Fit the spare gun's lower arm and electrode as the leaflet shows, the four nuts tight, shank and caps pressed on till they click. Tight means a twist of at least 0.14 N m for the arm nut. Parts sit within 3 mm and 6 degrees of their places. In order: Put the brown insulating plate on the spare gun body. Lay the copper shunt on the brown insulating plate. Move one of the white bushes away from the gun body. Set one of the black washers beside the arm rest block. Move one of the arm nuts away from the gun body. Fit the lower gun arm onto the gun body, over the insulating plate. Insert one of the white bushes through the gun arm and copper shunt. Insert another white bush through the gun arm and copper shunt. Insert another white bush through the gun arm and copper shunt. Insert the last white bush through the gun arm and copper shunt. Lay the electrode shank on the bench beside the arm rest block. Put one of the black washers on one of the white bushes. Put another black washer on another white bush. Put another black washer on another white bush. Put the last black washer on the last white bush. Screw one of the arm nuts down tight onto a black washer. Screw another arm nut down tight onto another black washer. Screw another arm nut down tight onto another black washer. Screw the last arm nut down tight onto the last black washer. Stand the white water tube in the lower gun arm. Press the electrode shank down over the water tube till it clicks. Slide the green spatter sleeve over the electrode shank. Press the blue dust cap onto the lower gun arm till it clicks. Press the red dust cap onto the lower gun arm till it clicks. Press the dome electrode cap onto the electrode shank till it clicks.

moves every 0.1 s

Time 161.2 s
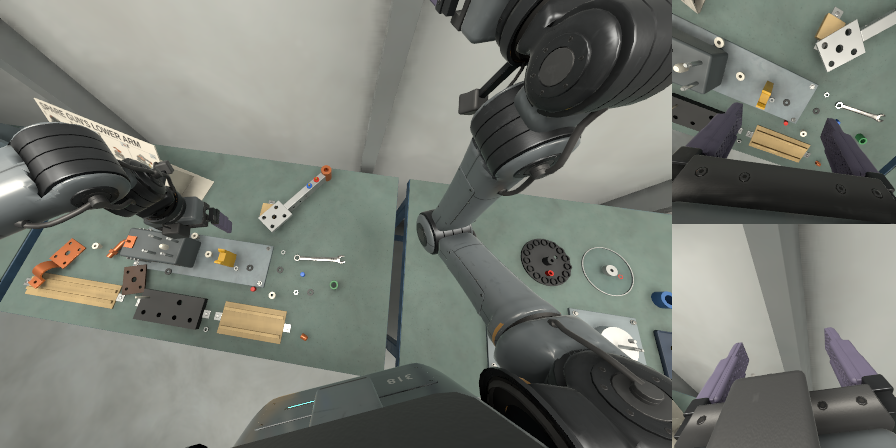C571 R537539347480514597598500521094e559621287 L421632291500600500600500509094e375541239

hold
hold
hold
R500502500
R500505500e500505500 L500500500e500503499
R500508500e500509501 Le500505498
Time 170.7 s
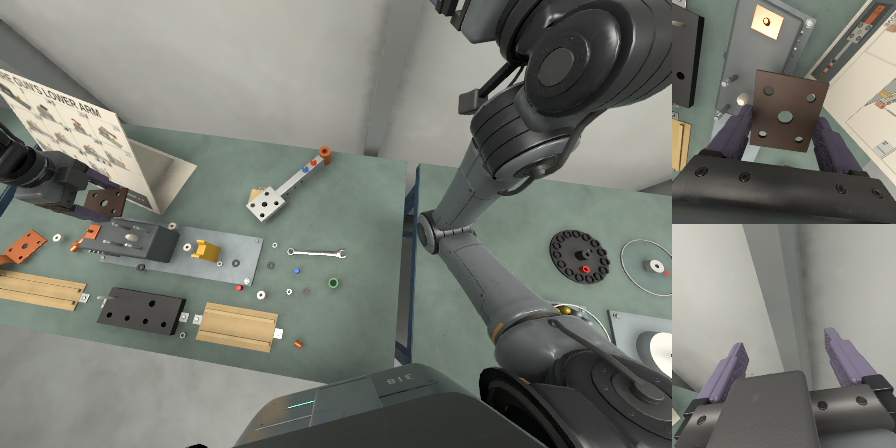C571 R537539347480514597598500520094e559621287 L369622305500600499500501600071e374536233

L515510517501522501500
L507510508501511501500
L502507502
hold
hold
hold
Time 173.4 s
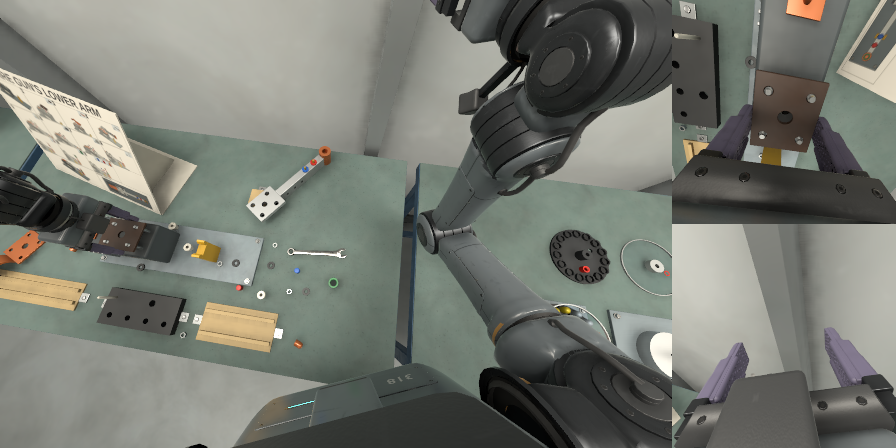C571 R537539347480514597598500521094e559621287 L373631288500600500516500599071e366543217

L499505500
L500505500
L500506500
L500506500
L500505500e499506502
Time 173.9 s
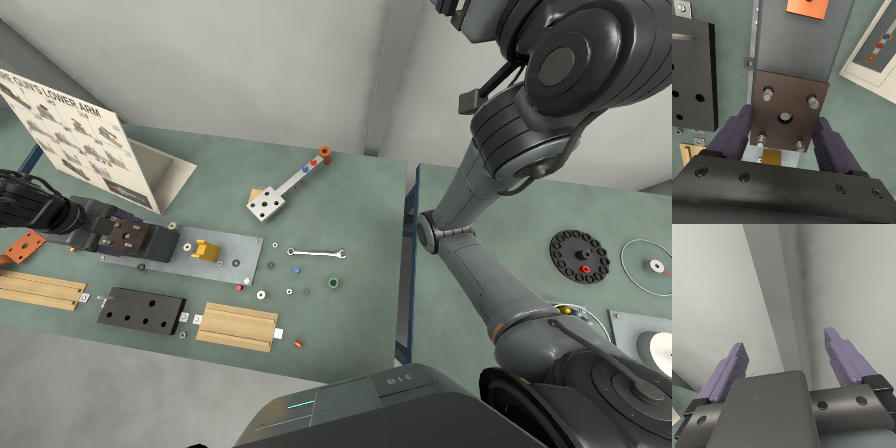C571 R537539347480514597598500521094e559621287 L373634288500600500516500599071e365544218

L500505500
L500505500
L500505500
L500506500
L500506500
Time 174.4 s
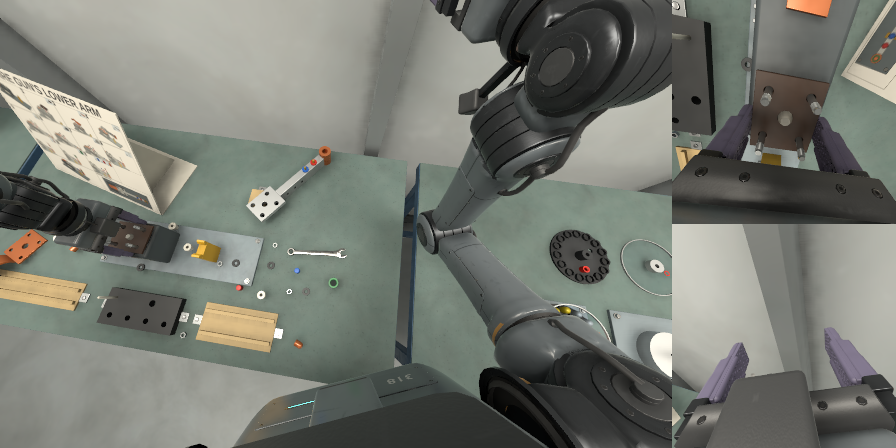C571 R537539347480514597598500521094e559621287 L373638288500600500516500599071e365546218

L500505500
L500505500
L500505500
L500503500
hold
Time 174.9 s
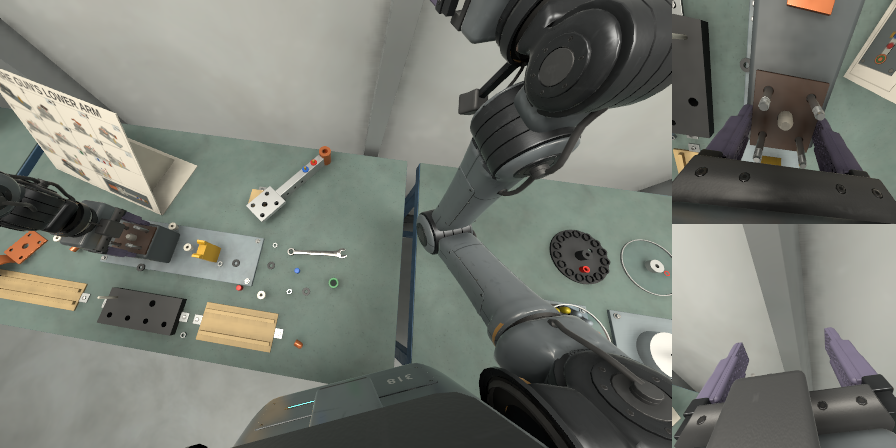C571 R537539347480514597598500521094e559621287 L373639288500600500516500599071e365547219

L500501500500500500500
hold
L500500500
hold
hold
hold
L500500500500500500510
L500500500500500500508
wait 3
L500496500
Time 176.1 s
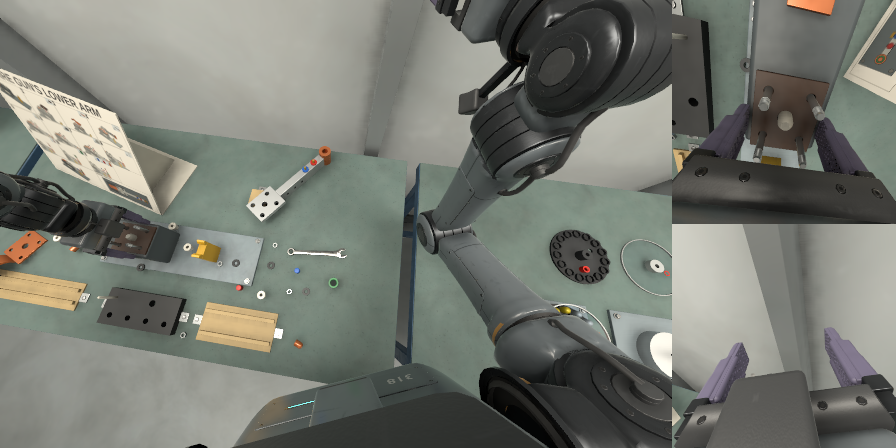C571 R537539347480514597598500521094e559621287 L373639288500600500516500599079e365547219

L500490500
L496477500
L491465499500501502500
R500500500 L476466496500503505500
L460475493500504508489e500492491
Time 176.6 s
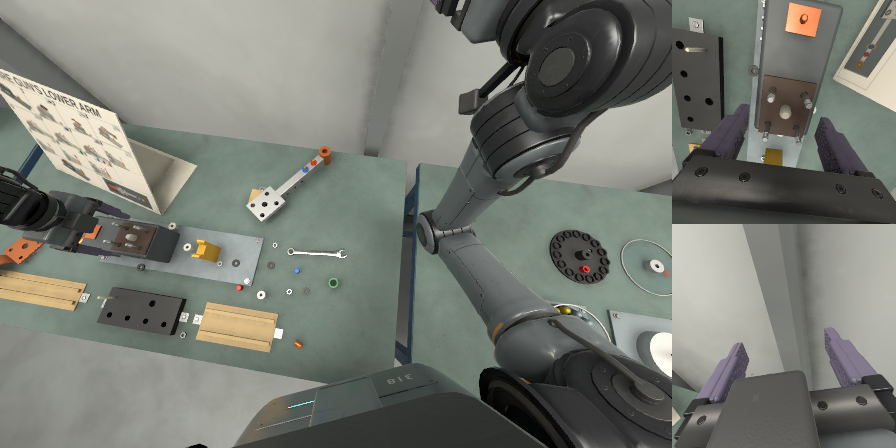C571 R537539347480514597598500521094e558621287 L368626287497600501518500598079e365544215

L451486492500505510500e499496490
L447494492501505511500e498501490
L446501491501505511500e497505489
L446504491501506511500
L446507492502506511500e494515489
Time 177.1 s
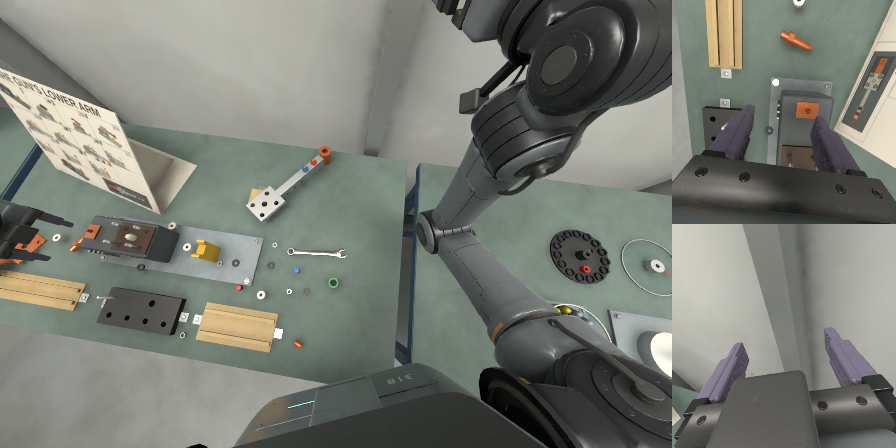C571 R537539347480514597598500521094e558621287 L339623283478598503527503596068e364544209

L446509493502506511500e493522488
L446510493502506512500e493526488
L446511492502506512500e494526487
L447513491503506511500e496520485
L447514492503506511500e497519487
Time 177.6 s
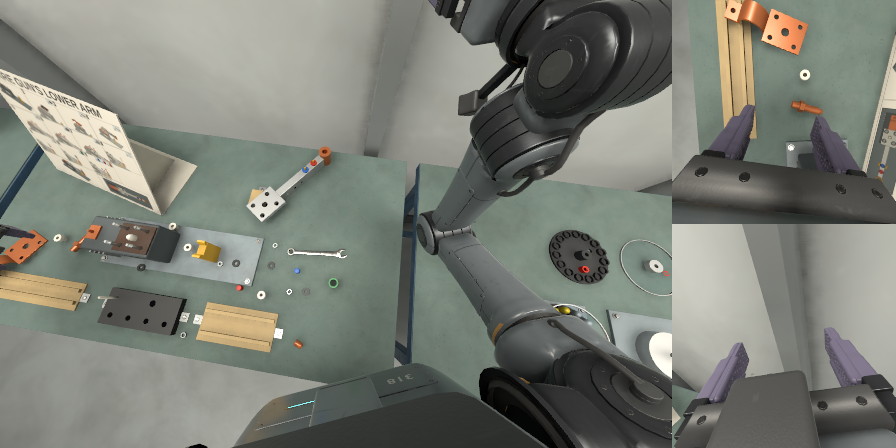C571 R537539347480514597598500521094e559621287 L310629278460591510537506593068e361557203

L448514493503506511500e498517489
L448515493504505510500e498515491
L448515493504506510500
L449517493504506511500
L451518494504506510500
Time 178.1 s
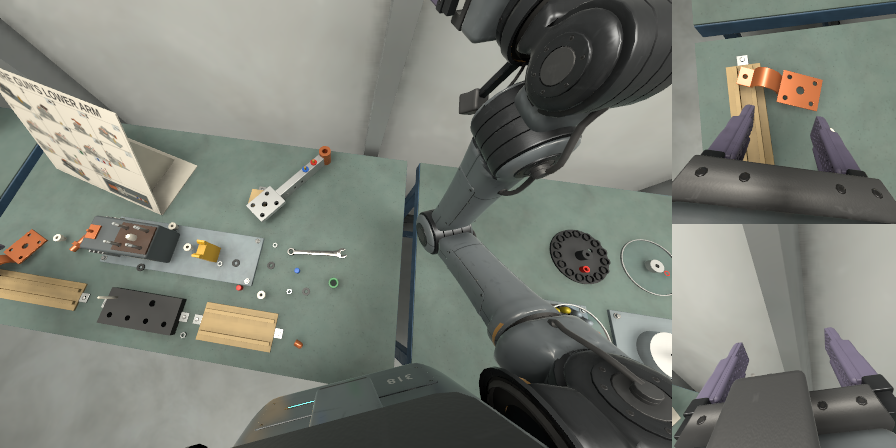C571 R537539347480514597598500521094e559621287 L282637275446581520546508589068e360563200

L455518494504506509500
L466516496503505508500
L479514498502503505500
L490508500
L497503501
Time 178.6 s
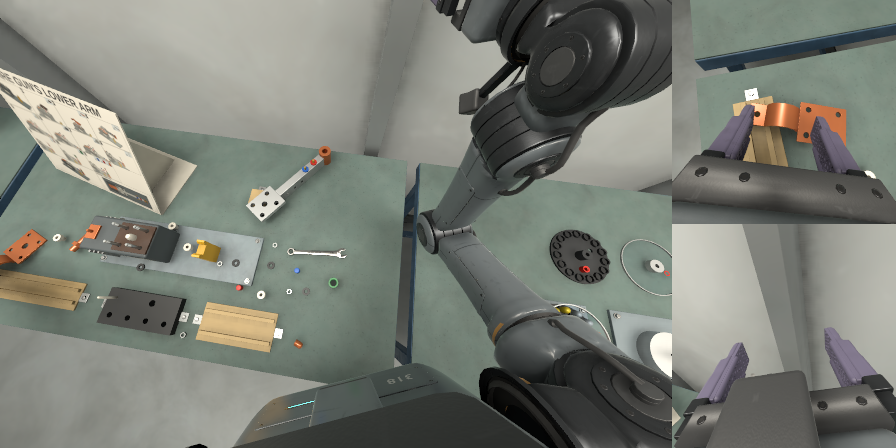C571 R537539347480514597598500521094e559621287 L266645273439575528551510586068e360567205

L500500500501500501500
hold
L500500500
hold
hold
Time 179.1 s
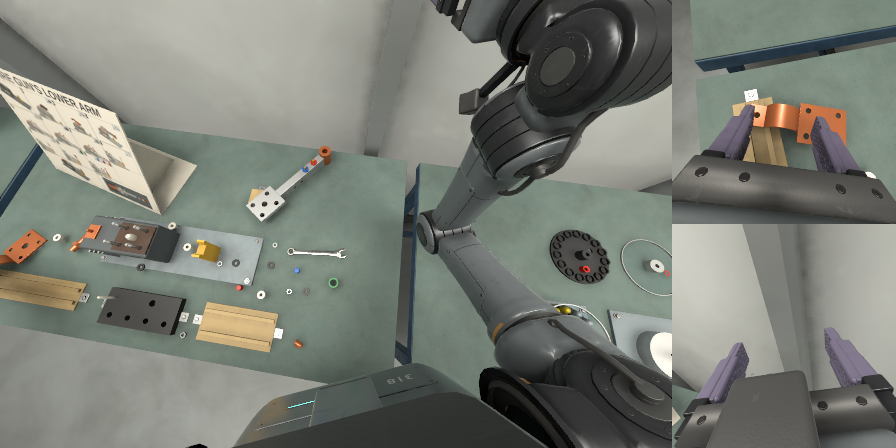C571 R537539347480514597598500521094e559621287 L266645273439574528551509586068e360567204

L498506502
L495512503
L493517504
L492519504
L491520504
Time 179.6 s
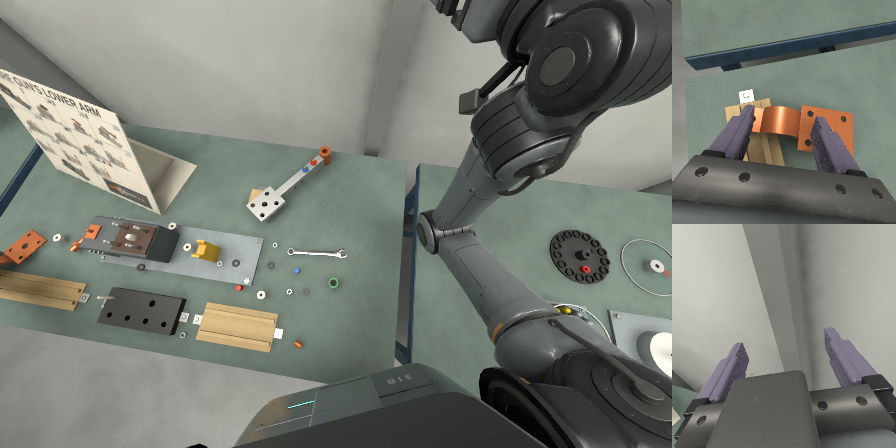C571 R537539347480514597598500521094e559621287 L263652274439574528551509586068e361571212

L491519504
L494515504
L497509503500499500500
L498504501
hold
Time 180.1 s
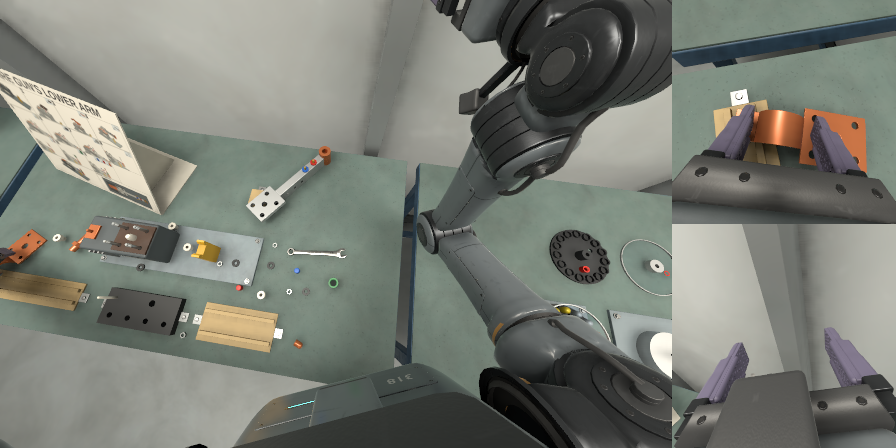C571 R537539347480514597598500521094e559621287 L260658276439574528550509586068e364579222

L500501500500500500460
L500501499500500500460
L500501499500501500460
hold
L500501500500500499460
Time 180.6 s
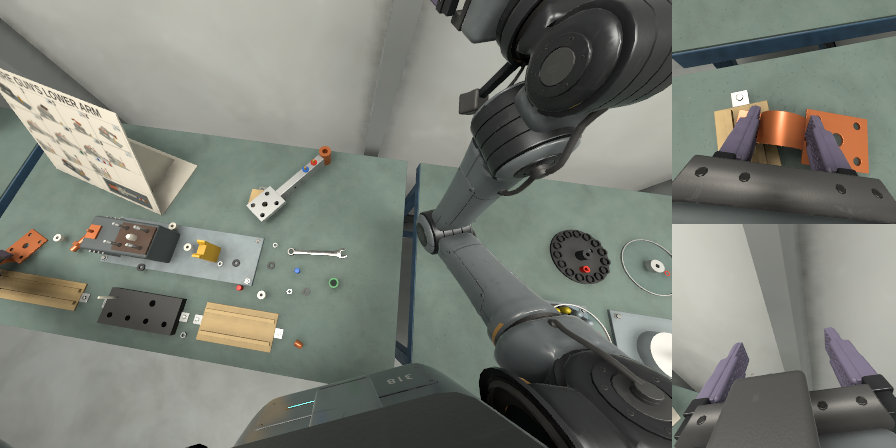C571 R537539347480514597598500521094e559621287 L260658276439574528551509586055e364579221

L501501500500500500490
L501501500500500500490
L501501500500500500490
hold
hold
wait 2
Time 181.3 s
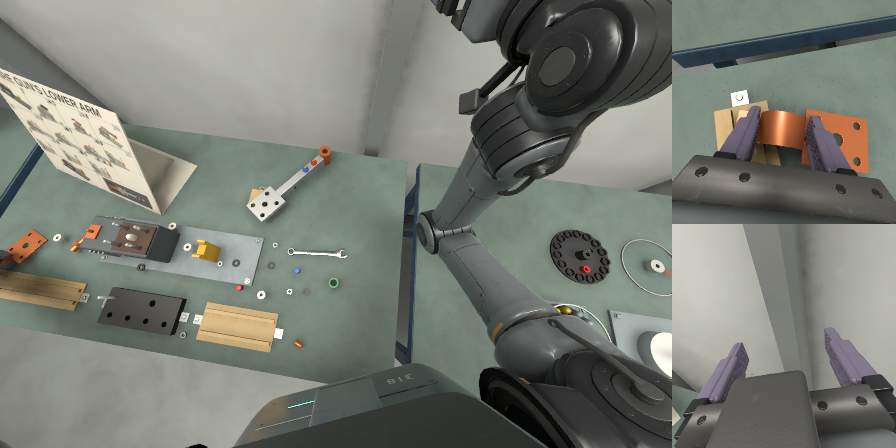C571 R537539347480514597598500521094e559621287 L260658276439574528550509586055e364579221

L501494500
L504488499500503499500
L512482495501512499500e488481458
L521480490502522499500
L529483487503528499500
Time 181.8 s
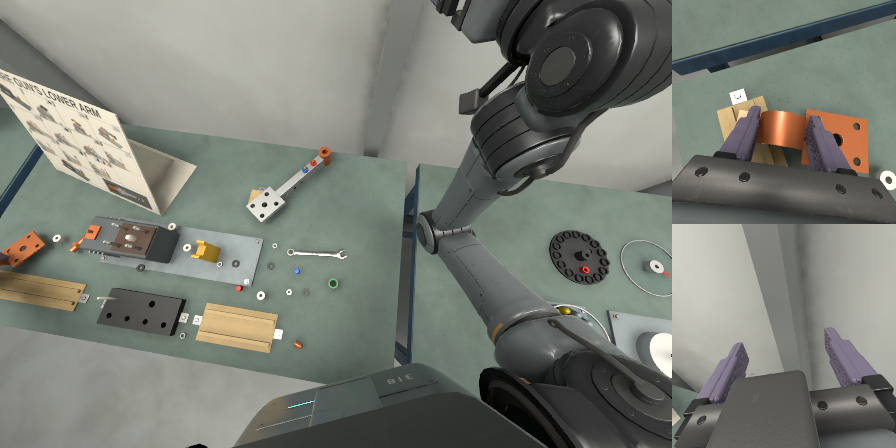C571 R537539347480514597598500521094e558621287 L266652274445575538565509576055e360572205

L534492487503530498500
L535496488503531498500
L534497488502531498500
L533499487502530498500
L534501485502530498500
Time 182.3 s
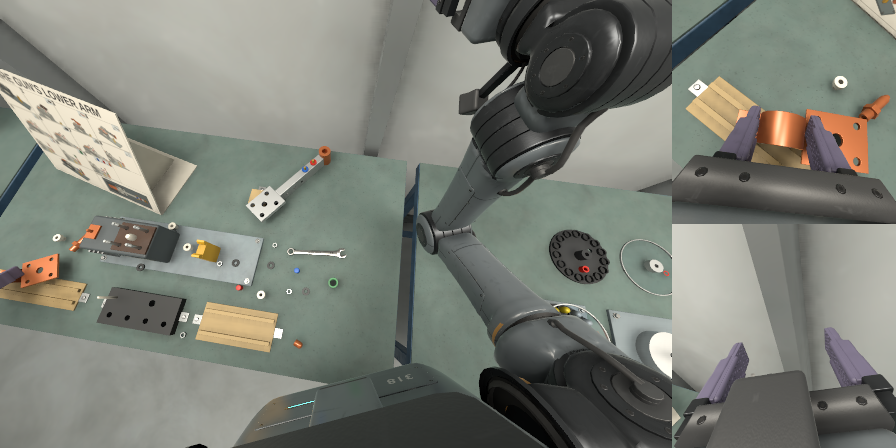C571 R537539347480514597598500521094e558621287 L285651266478574563596504528055e361570184

L535504484501530498500
L533506485501529498500
L522507490501521498500
L512508495500511498500
L505505498500505499500
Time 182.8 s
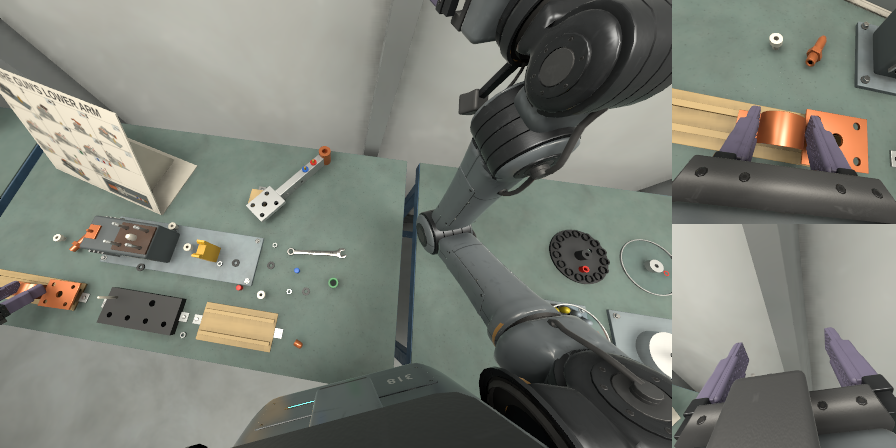C571 R537539347480514597598500521094e558621287 L299655260508574567599502486055e361570183

hold
hold
hold
L500500500
L500502500
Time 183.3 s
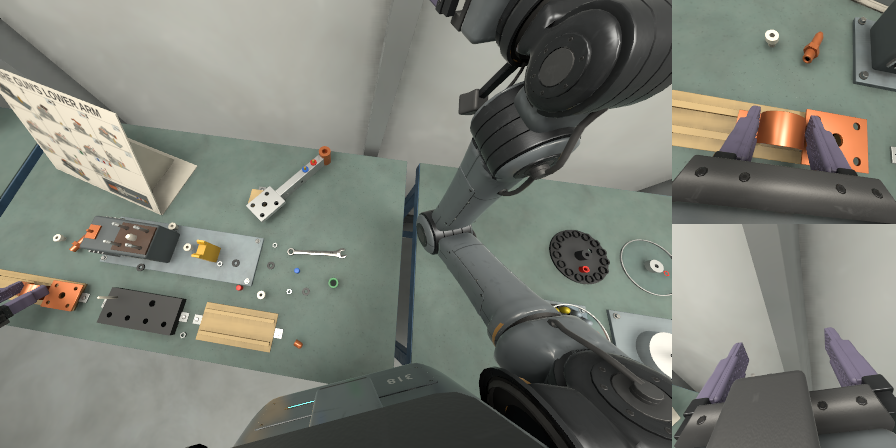C571 R537539347480514597598500521094e558621287 L299656259509574567599502485055e361571183

L500503500
L500504500
L500504500
hold
L499500499
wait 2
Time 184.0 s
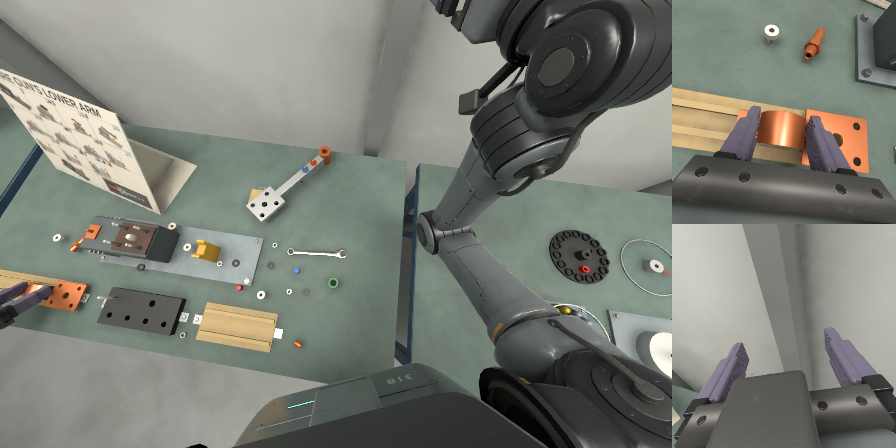C571 R537539347480514597598500521094e559621287 L299657259509574567599501485055e361571184

L499501500500500501510
L499501500500500501509
hold
L500500500
hold
L500500500500500500500
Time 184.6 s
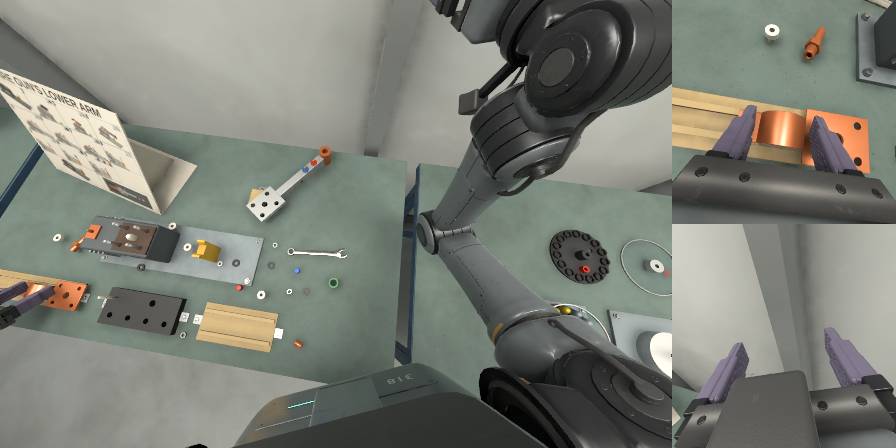C571 R537539347480514597598500521094e559621287 L299658259509574567599502485064e361571184

hold
hold
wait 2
R500498500 L500498500
R500491500e500491500 L500491500e500492500
R500483500e500483500 L500483500e500483500
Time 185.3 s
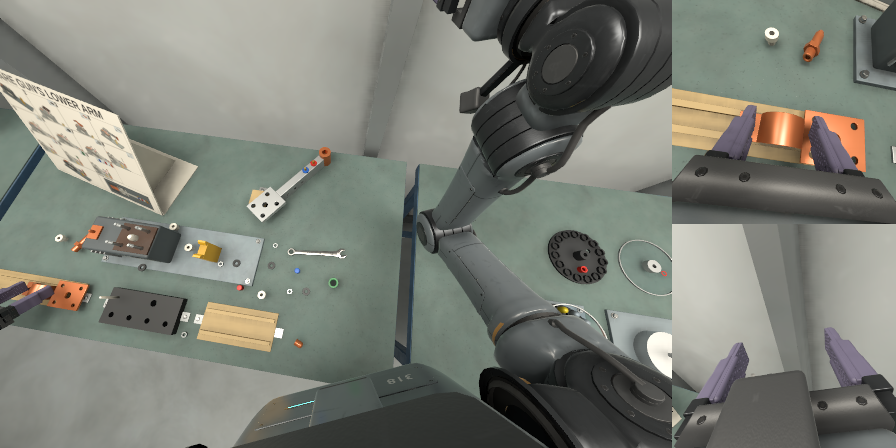C571 R537538347480514597598500521094e558622288 L299657259509574567599501485064e361572184

R500477500e499477501 L500476501e500478499
R500475500e499475503 L500475499e500479498
R500477500e500477502 L500477500e500479499
R500480500e500480500 L500480501e500480501
R500485500e501485496 L501486500e500481503
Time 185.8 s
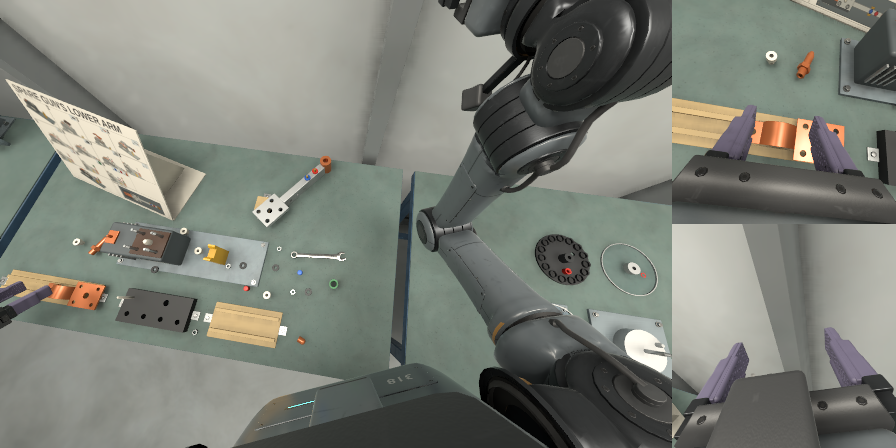C571 R537538347480514597598500521094e558621288 L299656259509574567599501485064e361572183

R500493500e502492495 L500492500e500487503
R500499500
hold
hold
hold
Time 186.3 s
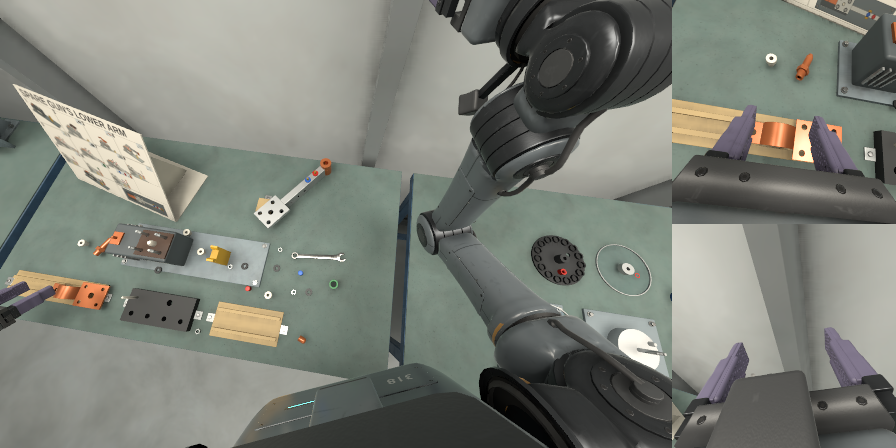C571 R537539347480514597598500521094e559621287 L299658259509574567599501485064e361571184

L499500500497493500503
L498501500493484500500
L498503498487473499500
L498503497482463497500
L500502497480458494500
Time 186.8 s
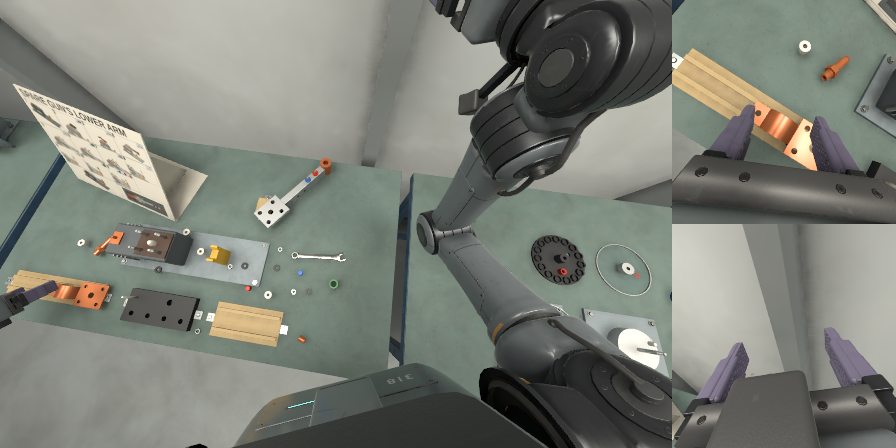C571 R537539347480514597598500521094e559621287 L298659258484587547595500532067e362570179

L501503496481456491500
L502503496483456488500
L504502496484456485500
L506502498487457483500
L507503500490460483500
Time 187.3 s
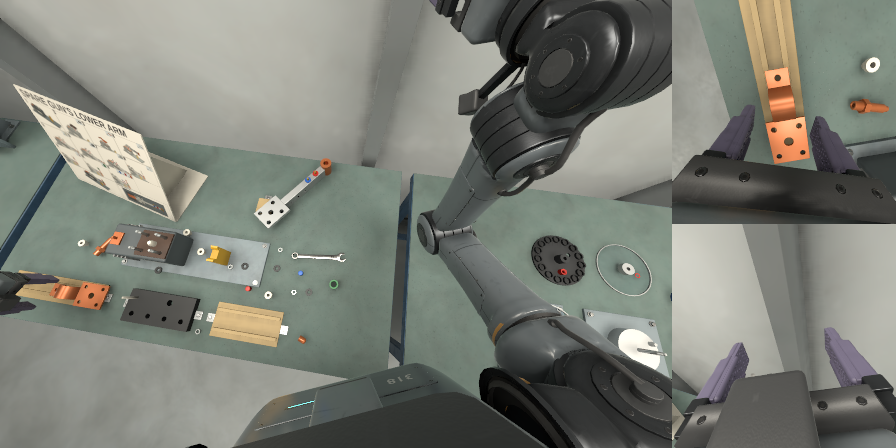C571 R537539347480514597598500520094e559621287 L300660256489599506542499591067e360569201

L506504499494469486500
L505503500497479491500
L503502500498489495500
hold
hold
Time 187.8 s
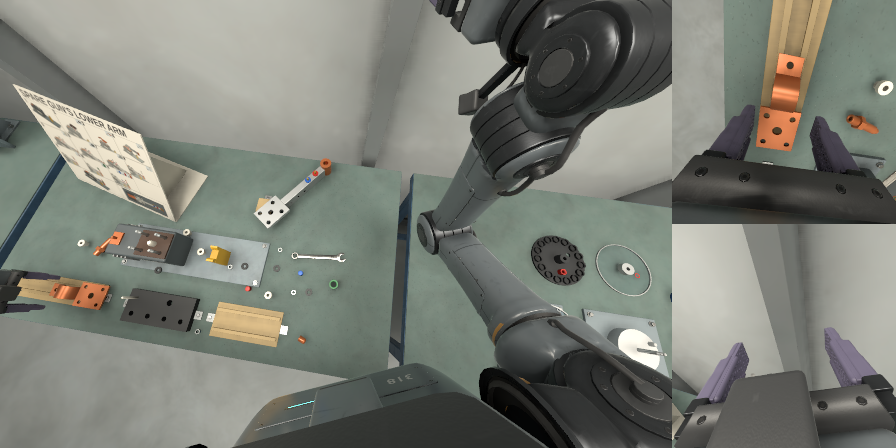C571 R537539347480514597598500521094e559621287 L302661257500600500516500599067e363573221

hold
L499505499500500500480
L500511499
L500519499
L500524500
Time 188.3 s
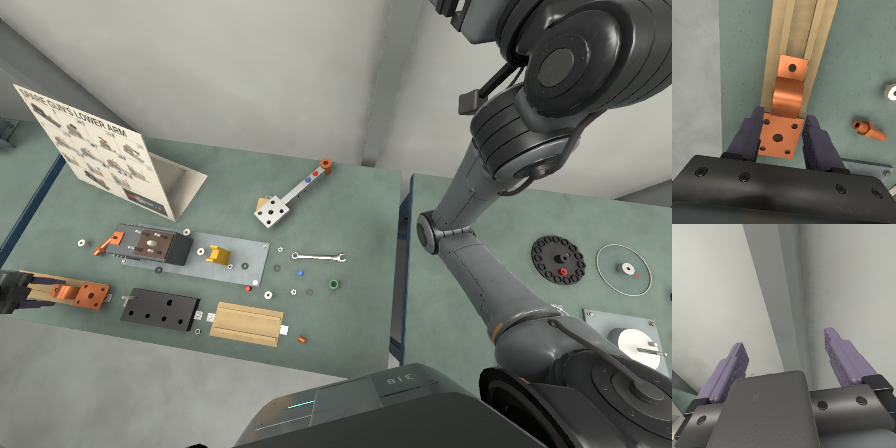C571 R537539347480514597598500521094e559621287 L302667256500600500516500599047e364575222

L500524501500500501500e503512505
L499521500e503511504
L499515500e503509505
L500510500e502507503
Le501504501
